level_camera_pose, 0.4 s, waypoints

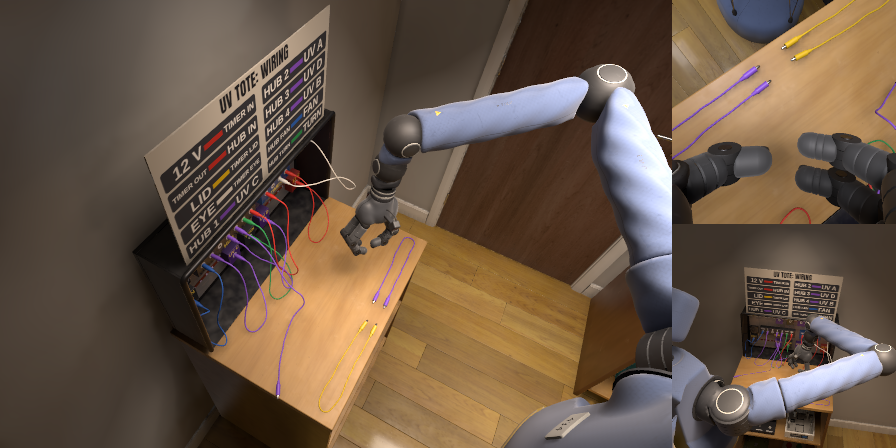R 149 958 661, -9 98 -20, -91 -16 -38, 19, tips 0 -21 158, 15 20 160, -15 21 160. Base. Camera 1132, 5 79 61, 100 -7 0
R537740415491598480409484462019t500500500i500500500m500500500 B500500500

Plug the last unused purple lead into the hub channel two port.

R547742417490594467401491505019
